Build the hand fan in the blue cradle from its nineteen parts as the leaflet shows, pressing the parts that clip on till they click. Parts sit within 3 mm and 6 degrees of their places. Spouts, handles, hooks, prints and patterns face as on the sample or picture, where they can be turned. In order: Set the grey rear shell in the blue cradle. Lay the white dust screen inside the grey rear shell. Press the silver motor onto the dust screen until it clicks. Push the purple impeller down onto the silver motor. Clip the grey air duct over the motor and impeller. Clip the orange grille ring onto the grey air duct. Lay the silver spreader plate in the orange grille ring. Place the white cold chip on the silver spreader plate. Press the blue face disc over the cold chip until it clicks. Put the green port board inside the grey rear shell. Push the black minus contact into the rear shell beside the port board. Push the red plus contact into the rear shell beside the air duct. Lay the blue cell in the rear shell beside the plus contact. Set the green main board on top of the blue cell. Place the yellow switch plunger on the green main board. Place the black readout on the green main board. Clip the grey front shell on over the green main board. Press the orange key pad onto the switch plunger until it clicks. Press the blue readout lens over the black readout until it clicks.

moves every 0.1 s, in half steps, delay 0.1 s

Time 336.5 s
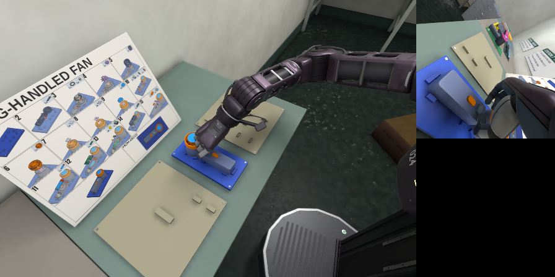C552 R496628340474594522434500425010t514523591i515555591m506536562r492534556l482533550e575592387

R504512499
hold
R504504499
R504500502
hold
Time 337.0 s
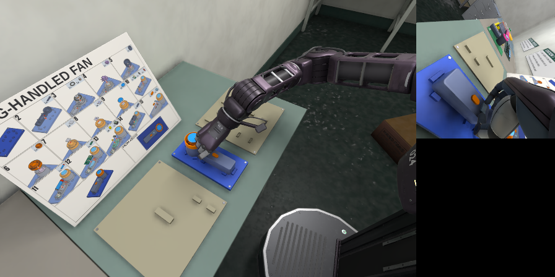C552 R497630341474594522434500425010t514523591i515555591m506536562r492534556l482533550e576593387

hold
hold
R499490498
R499484498t500505500i500495500
R495478496
R494480495i501495500
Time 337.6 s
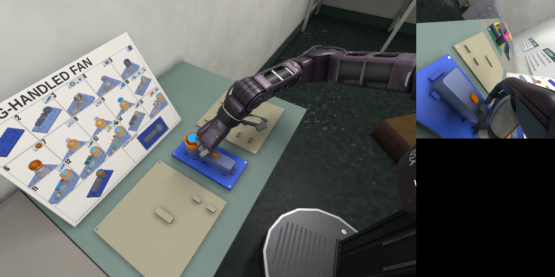C552 R497628341474594522434500425006t514526591i515553592m506536562r492534556l482533550e576592387

R494486495
R498494497t500501500
Rt500501500i500499500
Rt500499499i500498499
Rt501503498i501494498m500500498r500500498l500500498
Rt500501500i500499500m500501500r500500499l500500499
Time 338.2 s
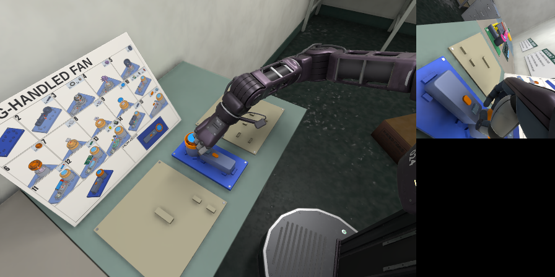C552 R496626341474594522434500425001t515529590i516548591m506536562r492534556l482533550e575591387

Rt500505498i500497498m500500499r500500499
Rt500500501i500500501m500500501r500500501l500500501
Rt500503499i500496499m500500499r500500499l501500500
Rt500500501i500500501m500500501r500500501l500500501
Ri500502501
hold
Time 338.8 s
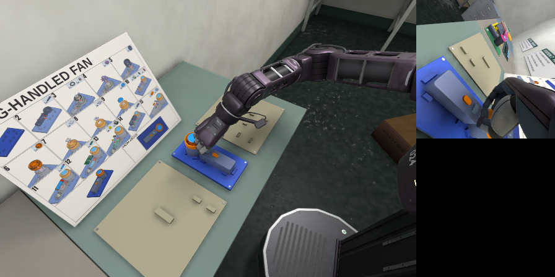C552 R496626341474594522434500425000t515532590i516545591m506536562r492533555l482533550e575591387

hold
R500510497
R500520497
R500524497
R500522497
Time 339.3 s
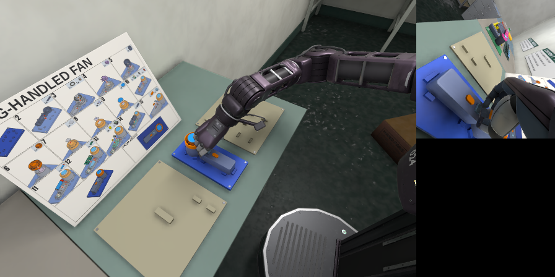C552 R495629341474594522434500425000t515532590i516547591m506536562r492534556l482533550e575592387

R502522499
R504530499t500500501i499501501
R504538502t501500501i500500501
R504542505t501502500i500498501m500500498r500500498l501500498
R504544505t502505498i501495499m500500497
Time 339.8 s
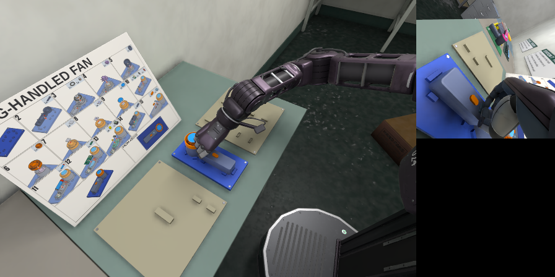C552 R496630340472594522434498425000t513533587i516546588m506536562r492534555l482533550e576594386

Rt502507498i501493498r500500497
Ri501494500m500500497l501500498
Rm500500497r500500498
Rr500500498l500500498
Rm500500497r500500498l500500498
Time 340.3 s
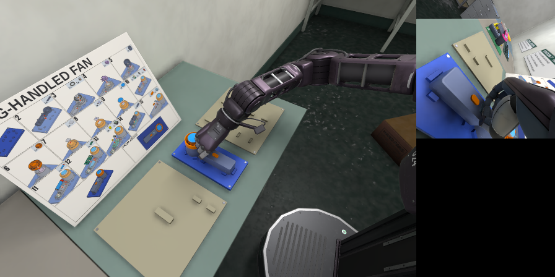C552 R496630340472594521434498425000t513535586i517545587m506536557r492533552l483533547e576594386

hold
Rm500500497r500500498l500500498
hold
R504536505
R502522503m500501499r500501498l500501499
R501506502i500494500r500501499
R500494500t502501501i500497501m500500502r500500501l500500501
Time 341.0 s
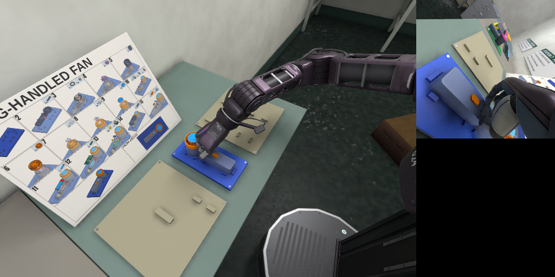C552 R496630340473594522434498425000t514536587i517545587m506537553r492534548l482534544e576594386

R502480499t501491503i498508503m500500505r499501504l500499505
R504464499t500478504i497522503m499501507r500500504l500499504
R514448499499500498500t498471509i496527508m500500505
R535442507492500489500i498520506m500500504r500500502l500500501
R551438515484500482500t499487504i499512505m500499503l500500501
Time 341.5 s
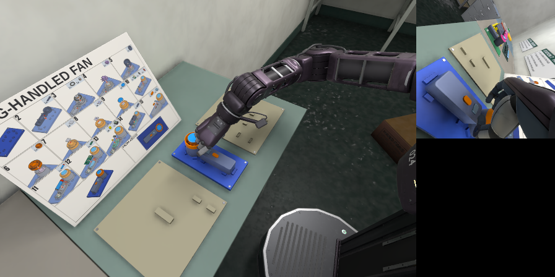C552 R497623341475594521434500425028t513512595i513568595m505537560r492534552l482533548e576589389

R563436521481500477500r500500502l500500501
R563440521481500477500r500500502l501500501
R552454517483500480500l501500501
R535468511488500487500
R518484504l500500501
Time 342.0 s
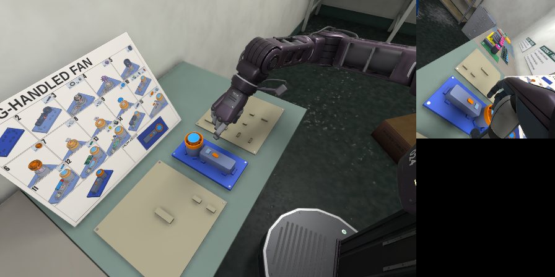C552 R511610345491599507434499425040t513503597i513576599m505536563r492534555l482533549e583583396

hold
hold
hold
hold
hold
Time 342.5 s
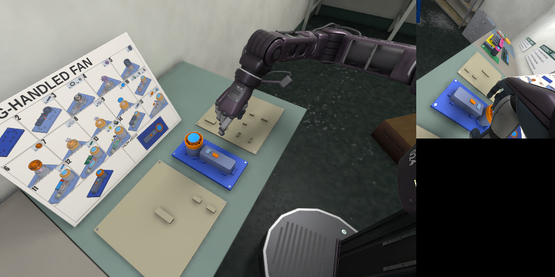C552 R513608346493600505434500425040t513503597i513576599m505536563r492534555l482533550e583583396

hold
hold
hold
hold
hold
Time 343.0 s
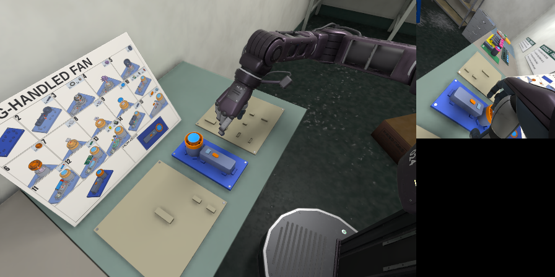C552 R513608346493600505434500425040t513503597i513576599m505536563r492534555l482533550e583583396

done
